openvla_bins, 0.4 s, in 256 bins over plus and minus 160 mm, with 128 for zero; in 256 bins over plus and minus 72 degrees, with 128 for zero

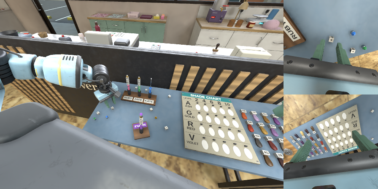R 384 56 231, 1 68 74, -92 -28 26, 110. L -180 55 615, 0 68 74, -74 50 -45, 31. Base. Head 22 47. Camera 1388, 0 -68 -73

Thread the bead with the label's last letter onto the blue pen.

128 128 128 128 128 128 255 128 131 129 128 128 128 73 128 128 128 128 128
